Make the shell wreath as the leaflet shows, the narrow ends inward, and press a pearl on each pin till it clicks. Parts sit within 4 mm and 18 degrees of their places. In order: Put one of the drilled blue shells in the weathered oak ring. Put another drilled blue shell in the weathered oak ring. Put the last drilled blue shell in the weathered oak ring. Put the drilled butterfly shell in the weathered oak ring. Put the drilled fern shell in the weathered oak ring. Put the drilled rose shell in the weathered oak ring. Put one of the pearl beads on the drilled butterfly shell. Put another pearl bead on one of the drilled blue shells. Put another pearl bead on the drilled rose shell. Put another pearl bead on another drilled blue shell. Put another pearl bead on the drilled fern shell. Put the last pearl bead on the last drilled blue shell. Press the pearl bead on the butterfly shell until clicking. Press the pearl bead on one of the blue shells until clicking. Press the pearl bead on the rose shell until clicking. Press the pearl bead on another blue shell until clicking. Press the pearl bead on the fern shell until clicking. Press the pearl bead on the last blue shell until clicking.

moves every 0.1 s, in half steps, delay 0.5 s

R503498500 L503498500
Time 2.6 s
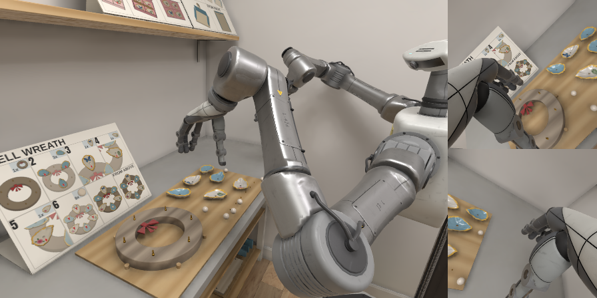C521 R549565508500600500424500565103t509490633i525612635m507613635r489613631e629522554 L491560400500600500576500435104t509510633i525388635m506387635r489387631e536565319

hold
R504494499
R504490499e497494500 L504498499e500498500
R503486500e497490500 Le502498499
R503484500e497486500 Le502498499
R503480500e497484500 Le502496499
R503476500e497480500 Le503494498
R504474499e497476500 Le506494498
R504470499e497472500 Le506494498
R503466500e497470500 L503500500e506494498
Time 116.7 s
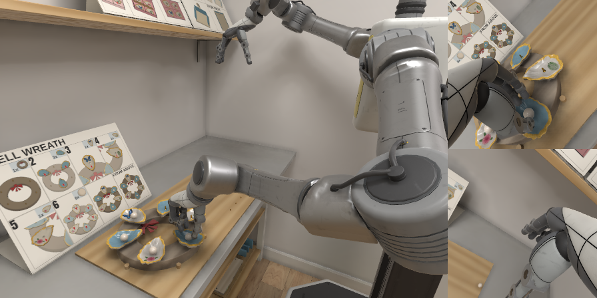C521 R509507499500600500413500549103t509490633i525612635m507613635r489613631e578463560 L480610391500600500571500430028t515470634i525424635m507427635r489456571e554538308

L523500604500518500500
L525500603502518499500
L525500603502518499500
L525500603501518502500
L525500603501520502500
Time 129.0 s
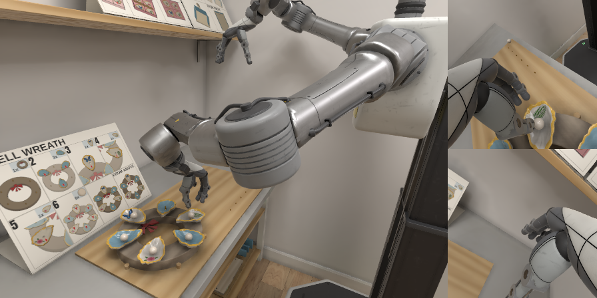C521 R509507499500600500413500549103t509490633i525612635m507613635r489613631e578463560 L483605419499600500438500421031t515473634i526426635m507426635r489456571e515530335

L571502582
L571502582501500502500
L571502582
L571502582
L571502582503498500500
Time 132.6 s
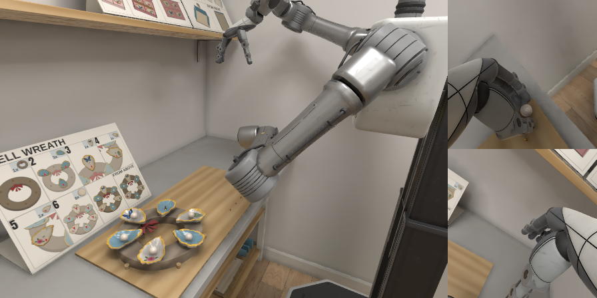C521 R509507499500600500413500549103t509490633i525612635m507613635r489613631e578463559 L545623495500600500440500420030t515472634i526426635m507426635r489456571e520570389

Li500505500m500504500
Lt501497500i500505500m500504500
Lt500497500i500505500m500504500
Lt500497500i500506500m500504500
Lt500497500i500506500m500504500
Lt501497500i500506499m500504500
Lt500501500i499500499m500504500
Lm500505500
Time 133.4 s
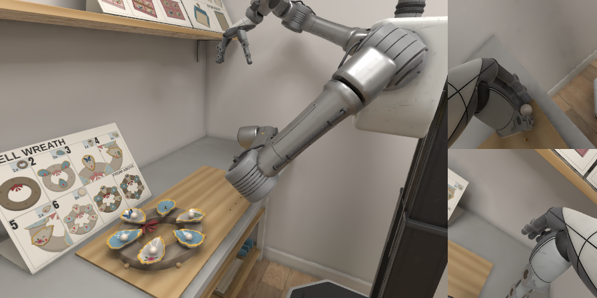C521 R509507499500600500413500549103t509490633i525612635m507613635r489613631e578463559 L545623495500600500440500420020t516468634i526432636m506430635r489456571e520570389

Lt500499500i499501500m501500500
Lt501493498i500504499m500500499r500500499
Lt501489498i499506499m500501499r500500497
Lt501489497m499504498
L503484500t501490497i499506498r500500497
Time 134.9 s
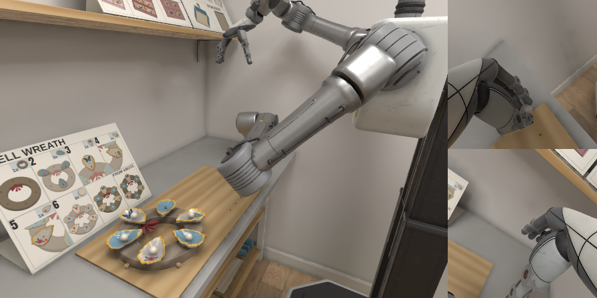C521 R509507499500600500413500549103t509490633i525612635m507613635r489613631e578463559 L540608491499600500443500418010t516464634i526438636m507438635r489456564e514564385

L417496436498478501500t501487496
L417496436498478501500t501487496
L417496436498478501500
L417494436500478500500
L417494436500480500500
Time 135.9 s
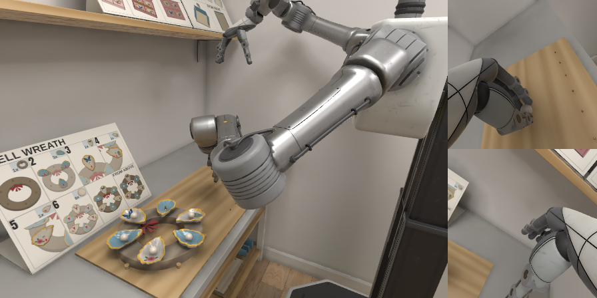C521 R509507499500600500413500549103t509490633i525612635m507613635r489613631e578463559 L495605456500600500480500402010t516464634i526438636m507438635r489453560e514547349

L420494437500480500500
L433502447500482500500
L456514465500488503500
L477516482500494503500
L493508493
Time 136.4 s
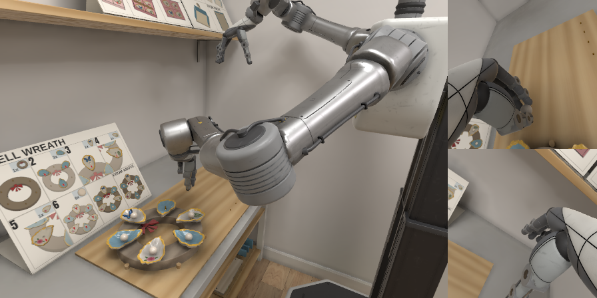C521 R509507499500600500413500549103t509490633i525612635m507613635r489613631e578463560 L471604438500600500500500400010t516464634i526438636m507438635r489453560e515540340

L499502498498498501500
hold
hold
hold
hold
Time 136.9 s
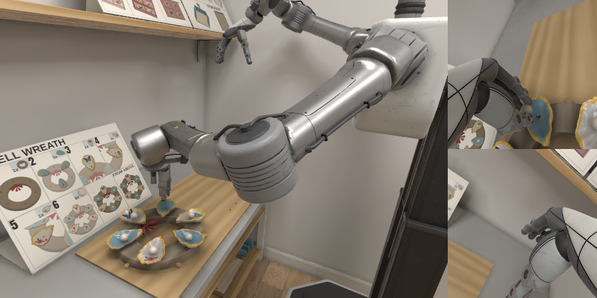C521 R509507499500600500413500549103t509490633i525612635m507613635r489613631e578463560 L456606426500600500514500401010t516464634i526438636m507438635r489453560e516538338

hold
L504496502
Lt502487496i498510496m499504499
L504496502
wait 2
L510510500t501491497i498507497m500502499
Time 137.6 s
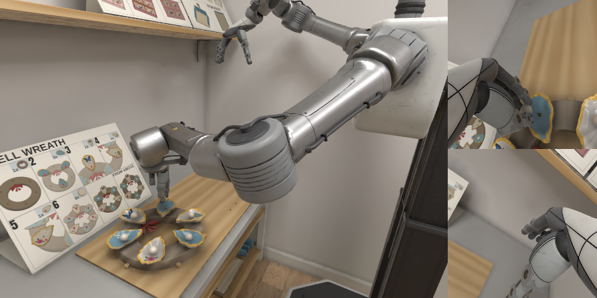C521 R509507499500600500413500549103t509490633i525612635m507613635r489613631e578463560 L455607426500600500514500401010t516464634i526438636m507438635r489453560e516538338

L514524499
L512524499
L507520500i498507498
L506516501
L504512502
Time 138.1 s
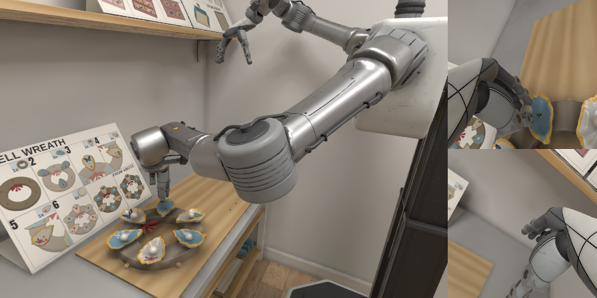C521 R509507499500600500413500549103t509490633i525612635m507613635r489613631e578463560 L455607426500600500514500401010t516464634i526439635m506438635r489453560e516538338

L503506500
hold
hold
hold
Lt501495499i499504499m500501500
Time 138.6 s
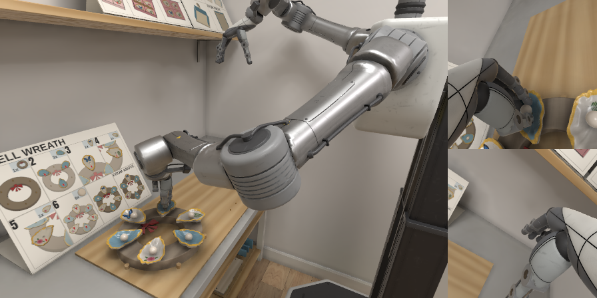C521 R509507499500600500413500549103t509490633i525612635m507613635r489613631e578463560 L457613426500600500514500401010t516465634i526438636m506438635r489453560e517541339

L503496500t500501500i500501500m500501500
Li500499500m500499500
hold
Lt500500499i500499500m500498500
Lt500501500i500499500m500498500
Lt499504500i500496500m500495500
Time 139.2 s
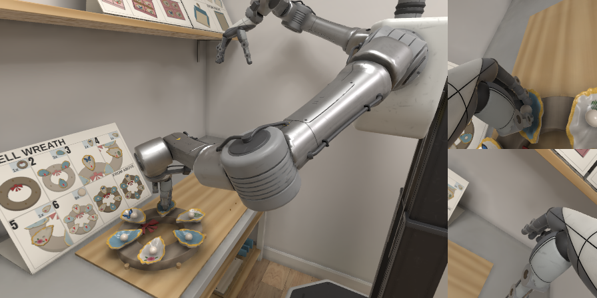C521 R509507499500600500413500549103t509490633i525612635m507613635r489613631e578463560 L457614426500600500514500401011t516465634i526438636m506438635r489453560e517542339

hold
Lt500502500i500494499m500496500r500502504
Lt500499500r500501505
Li500498500r500501506
L503496500r500501506
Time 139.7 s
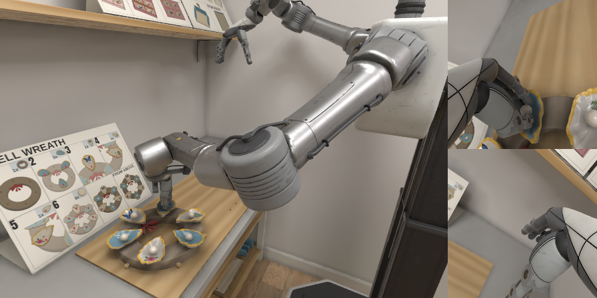C521 R509507499500600500413500549103t509490633i525612635m507613635r489613631e578463560 L457614426500600500514500401014t516467634i526436636m506436635r489453560e517541339

L503488500
L503474500m501500500r500502504
L503468500
L504468502
L504476502
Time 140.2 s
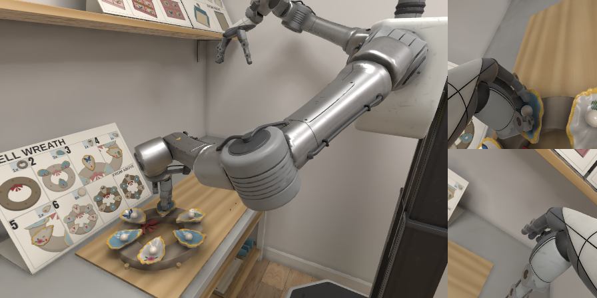C521 R509507499500600500413500549103t509490633i525612635m507613635r489613631e578463560 L457614426500600500514500401022t515469634i526430635m506431635r489454565e517541339

L503488500
hold
hold
L482496488t500498500i500504500m500503500
L463494475t501496500i500506500m500505500
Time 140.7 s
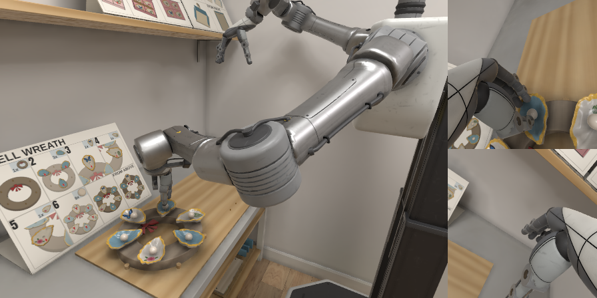C521 R509507499500600500413500549103t509490633i525612635m507613635r489613631e578463560 L457608426499600500514500401022t515469634i526430636m507431635r489457571e517539337

L453494469
L451496466t500497500i500506499m500505500
L448494466500500500500t500497501i500506500m500505500
L449496467m500505500
L457508472t501496500i500505500m500505500
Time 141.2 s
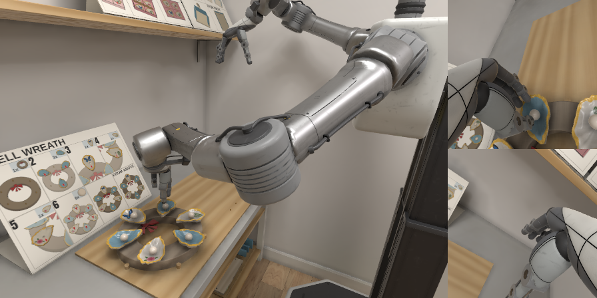C521 R509507499500600500413500549103t509490633i525612635m507613635r489613631e578463560 L455607425500600500514500401021t515468634i526431636m507431635r489457571e516538337

L468520479t501494500i499505500m500505500
L482524488t501494500m500504500
L496524495t501495500
L503524500t500498499
L504524499t501491497i499504498m499504499r500500499
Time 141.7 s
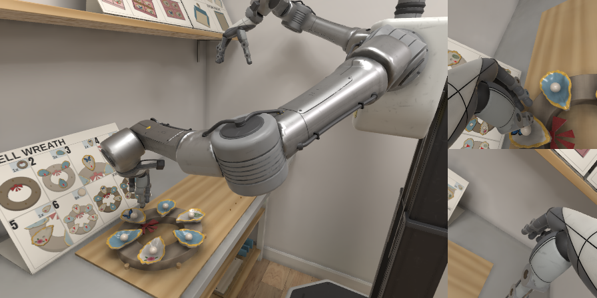C521 R509507499500600500413500549103t509490633i525612635m507613635r489613631e578463560 L441606416500600500514500401007t516463635i526440636m507440635r489457571e512536341

L506524498t501491497r500499498
L505518496t501490497i499504498
L505498496t501489497m500504499r500499498
L506474491t501488496i499504498r500500498
L507462465t500493498i500504499m500501499
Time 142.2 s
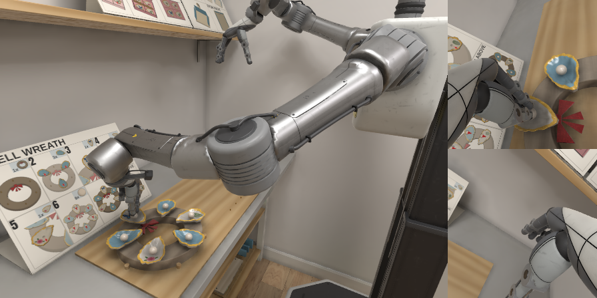C521 R509507499500600500413500549103t509490633i525612635m507613635r489613631e578463560 L436612413499600501514501401000t517458635i525445636m507445634r489457571e511539346

L509464434t500493498i499504499m500502499
L511478413t501492497i499505498
L508492408t501491497i498505498m500503499r500500499
L505512425t501490496m500504498
L504528450t501489496i498506498m499504498
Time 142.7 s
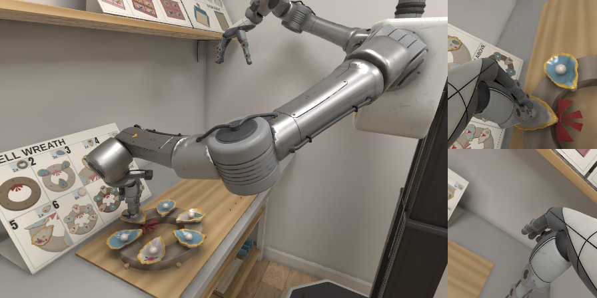C521 R508507499500600500413500549103t509490633i525612635m507613635r489613631e578463559 L436610412500600500514500401000t518455634i525445635m507447634r489456568e511539345

L504530478t501492497i499505498m499503499r500499497e497510510
L504524495t500498499i499502499m499500500
L503520500t500498499m500499500
L506522501t500495499i499505499m500501500r500500501
L506522501t500494499r500501502
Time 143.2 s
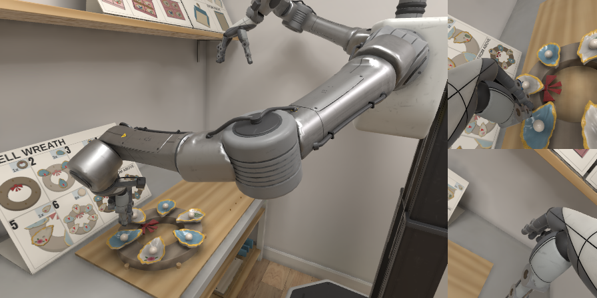C521 R509507498500600500413500549103t509490633i525612635m507613635r489613631e578463560 L438607391499600500514500401000t518455634i526445635m507447634r489456567e517534334

L506516501r500501503
L506496501t500494498
L510474497t500494498
L536464484t500495498i499502498r500500501
L564464469t501493498m500501499
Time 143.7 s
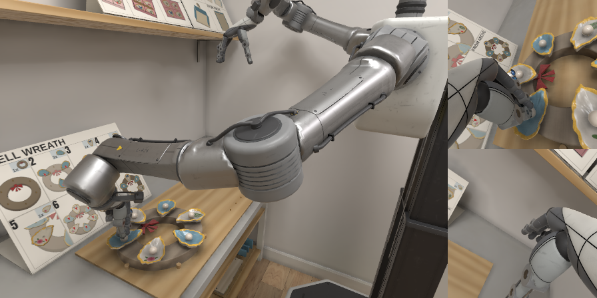C521 R509507499500600500413500549103t509490633i525612635m507613635r489613631e578463560 L437612388499600500514500401000t518456634i525445636m506448634r489455564e517536335

L584476459t501492498i499503499
L588492459t501491497i499502499m500502499e547458439
L570514467t501491497r500500499
L545528477t501491497m500502499
L525530490t501492497m500501499r500499497
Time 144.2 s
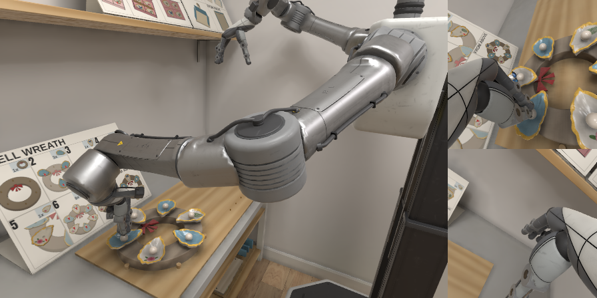C521 R508507499501600500413500549103t509490633i525612635m507613635r489613631e578463560 L440609387500600500514500401000t517456634i526447635m506448635r489456567e519532330

L510526497t500498499i500499500m501499500
L504522499r500500499
L504522499t502491497i499502499m500502499r500501501
L506522501t502492498i499504499m500502500
L506518498t501492498r500500502
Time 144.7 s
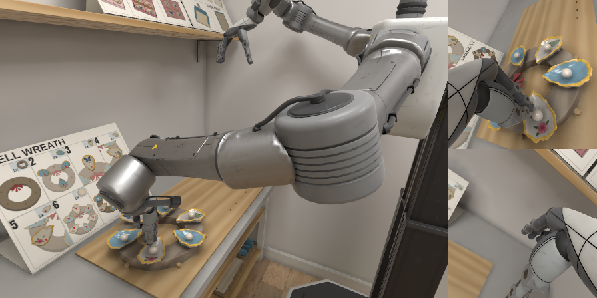C521 R509507499500600500413500549103t509490633i525612635m507613635r489613631e579463560 L459609377499600500514500401000t517456634i525447635m506448634r489456567e531524316

L504506499t501492498
L506490498t501492498m500501500
L504476499t501492498i499502499
L506468501t501492498m500500499
L507474503t501493497
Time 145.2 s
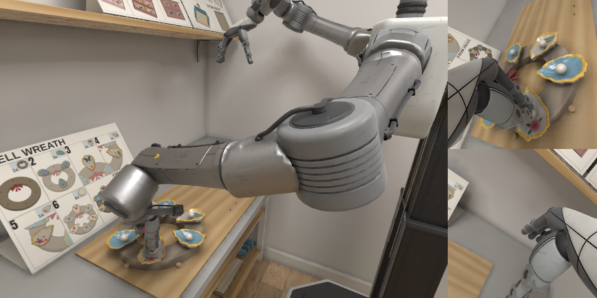C521 R510507499500600500413500549103t509490633i525612635m507613635r489613631e578463560 L459612377499600500514500401000t517457634i525448635m507449633r489456566e532527317

Lt501492497i499504498m499502499
Lt501489496i498506497m499504498
Lt501488496i498507497m499505498r500500499
Lt501487495
Lt501490497i498506498m500503499r500500497
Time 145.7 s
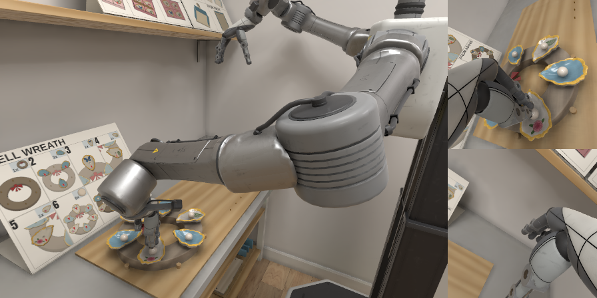C521 R508507498500600500413500549103t509490633i525612635m507613635r489613631e578463560 L459609377500600500514500401000t518455634i526445636m507448634r489456567e532523315

L516496508t500499499i499502499m500499500
L538494522r500499498
L560494536i500502499
L577492548r500500501
L578500547
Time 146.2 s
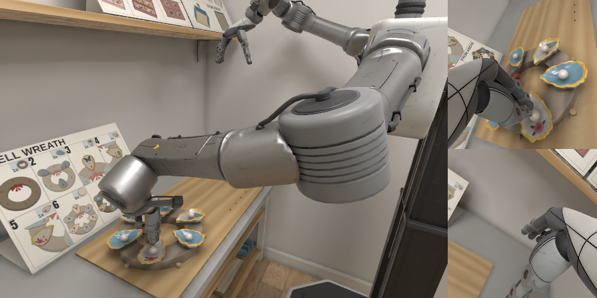C521 R508507499500600500413500549103t509490633i525612635m507613635r489613631e578463560 L459608377500600500514500401000t518454634i526445635m506448634r489456566e532523315

L567514538e506498495
L543524526e503512500
L519526513
L505526504
L503522500
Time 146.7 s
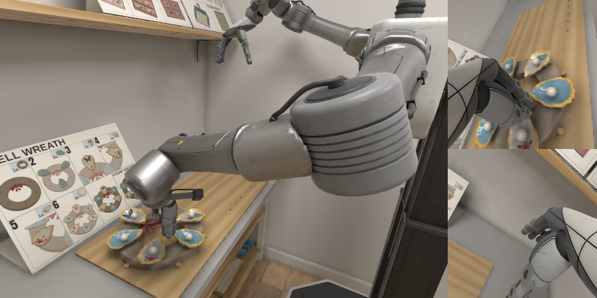C521 R509507499500600500413500549103t509490633i525612635m507613635r489613631e578463560 L471607384500600500514500401000t518455633i526445635m506447634r489455564e535518312

L504522499t501494498i499506498m500502500r500500501
L504520499t500493499r500500502
L504508499t500493499i498506499
L504484499t501493499
L503468518
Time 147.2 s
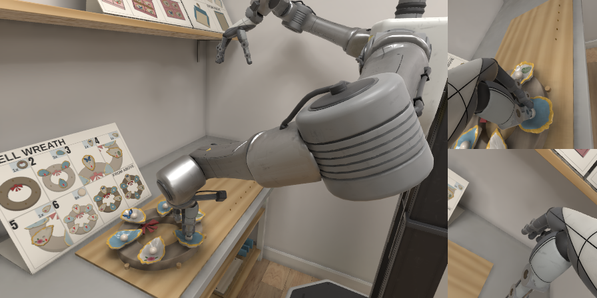C521 R509507499500600500413500549103t509490633i525612635m507613635r489613631e578463560 L480612390500600500514500401000t518455633i526445635m506448633r489455565e537520311

L500462552t500494498i499503499m500501500r500501501
L501472580t500495498m501500500
L502486595t500494498
L500502586t501493497i498504498m500501499
L499520564t501491497m499502499
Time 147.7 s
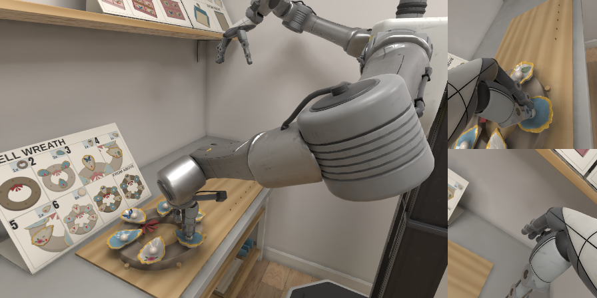C521 R509507499500600500413500549103t509490633i525612635m507613635r489613631e578464559 L480611390500600500514500401000t518455634i526446636m506448634r489455567e537519311

L500528537t501489496i498506497m499504498r500499499
L503526515t500495499i499503499m500501500r500500497
L504522502t500498499i499503499m501500500r500500497
L504522499i499502499r500499498
L506524498t500494498i499507498m500502500r500499500
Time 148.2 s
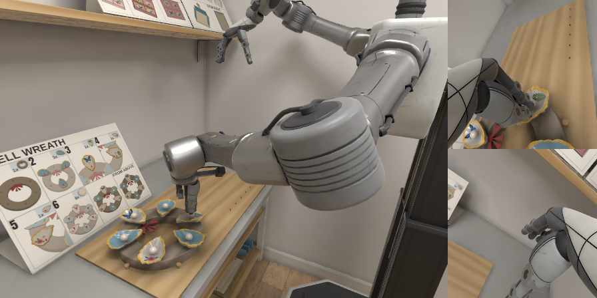C521 R509507499500600500413500549103t509490633i525612635m507613635r489613631e578463560 L479607410500600499514499401000t518455634i526446636m507447634r489456568e530528318

L504522499t500493498r500500502
L504510499t501493498
L503486498t501493498
L487468507
L459462525t500496499i499500499m500499500r500500502
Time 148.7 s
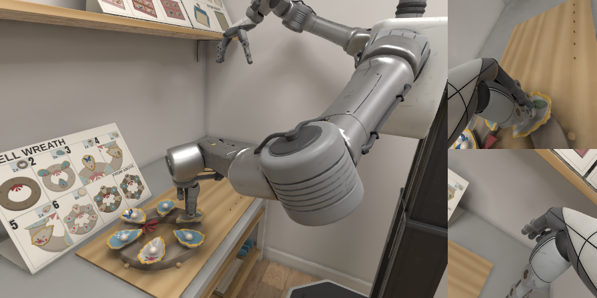C521 R509507498500600500413500549103t509490633i525612635m507613635r489613631e578463560 L478612415499600500514500401000t518455634i526445636m507448633r489456565e529535322

L436472538t500495499
L423486543t500494498i499501499
L428502540t501492498i499502499m500501499
L445518530t501492498
L470528517t501491497r500500499
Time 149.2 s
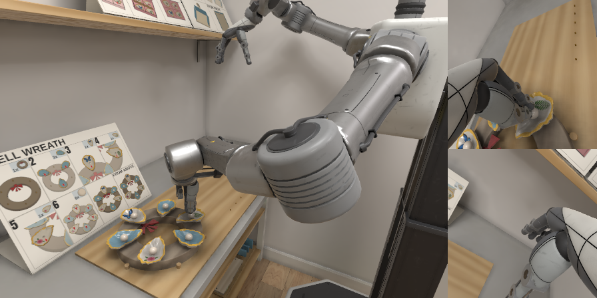C521 R508507499500600500413500549103t509490633i525612635m507613635r489613631e578463559 L477609415500600500514500401000t518456634i526447635m507449635r489456566e528533322

L492526506t500497499i500499500m500499501r500500498
L501520502t500499499i500498500m500498501r500500499
L504522499t501496498i500502499m500501500r500500501
L504524499t501492498i499504499m500502500r500500501
L504522499
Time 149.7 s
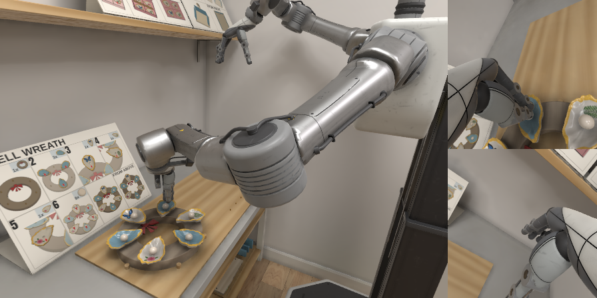C521 R508507499500600500413500549103t509490633i525612635m507613635r489613631e578463560 L458608425501600500514500401000t517456635i526447635m507448634r489456568e517538336

L506512498t501491498i499504499
L506498498t501491497
L504484499
L504470499t501492498
L506468501t500496499i499499500m500497500
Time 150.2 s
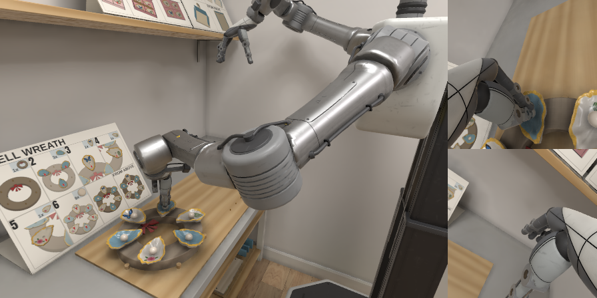C521 R510507499500600500413500549103t509490633i525612635m507613635r489613631e578463559 L457612426499600500514500401000t517457634i526448635m506450633r489456568e517541339

Lr500500501
Lt500497499r500501502
Lt501491498i499502499m500501500
Lt501489496i499503498m500503499r500500499
Lt501489497
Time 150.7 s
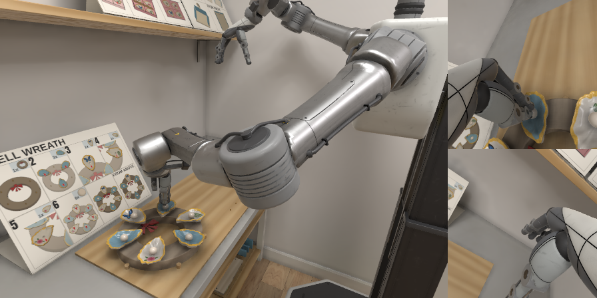C521 R508507499500600500413500549103t509490633i525612635m507613635r489613631e578463559 L456609426500600500514500401000t517456634i526448635m507449634r489456568e517539338

Lt500497499i500499500m500499501r500499498
Lt500498499
L503496500t500498499i501496501m500498501r500500501
L503474498t499504500i502492502m500493501
L504446495t497517500i503480502m501479502r500501502
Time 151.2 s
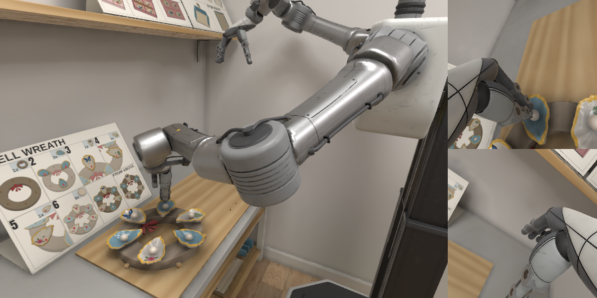C521 R509507499500600500413500549103t509490633i525612635m507613635r489613631e578463560 L457608426500600500514500401000t517456635i525447635m507448634r489457569e517539337

L506424478t496527500i503470502m500471501r500501503
L508414457t496526499i501471499m500478499
L513414439i498482498m500484499
L513418429t499506499
L512432437m500495500
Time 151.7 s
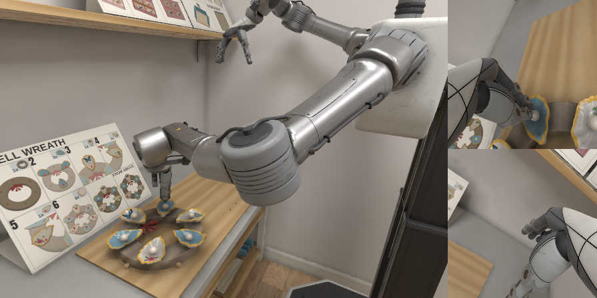C521 R509507499500600500413500549103t509490633i525612635m507613635r489613631e578463560 L457606425500600500514500401000t517457635i525446636m507445635r489456569e516538337

L509450454
L505470472
L502484486
hold
hold
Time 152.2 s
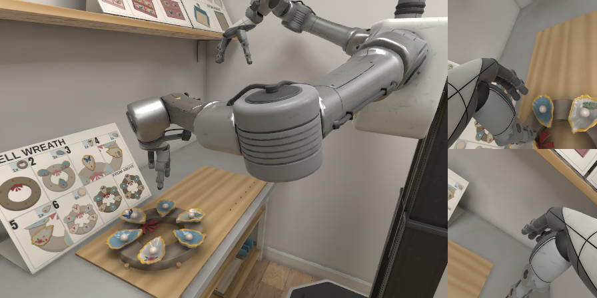C521 R509507499500600500413500549103t509490633i525612635m507613635r489613631e578463560 L459584413499600500514500401058t512487634i526412636m507413636r489457571e520521325

hold
hold
hold
hold
hold
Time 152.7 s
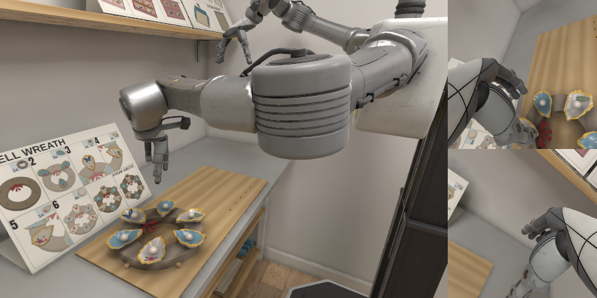C521 R509507499500600500413500549103t509490633i525612635m507613635r489613631e578463560 L460577406500600500514500401059t512487634i526412636m507411636r489457571e523513320

hold
hold
hold
hold
hold
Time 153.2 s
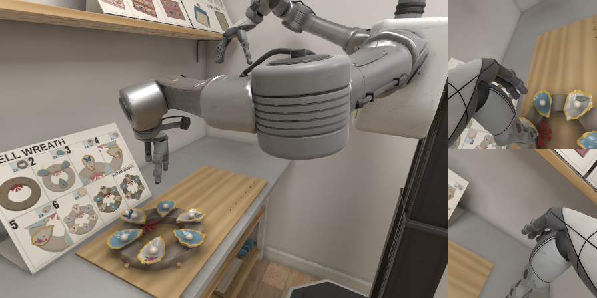C521 R509507499500600500413500549103t509490633i525612635m507613635r489613631e578463560 L460577406500600500514500401059t512487634i526412636m507411636r489457571e523513320

hold
hold
hold
hold
hold
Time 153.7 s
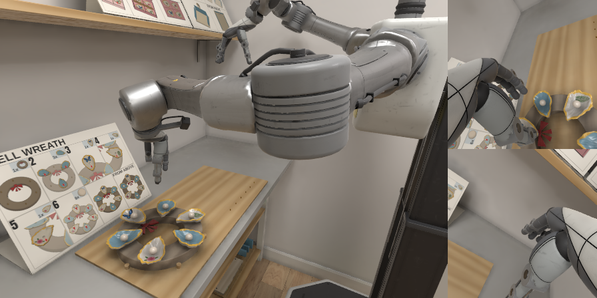C521 R509507499500600500413500549103t509490633i525612635m507613635r489613631e578463560 L460577406500600500514500401059t512487634i526412636m507411636r489457571e523513320

done
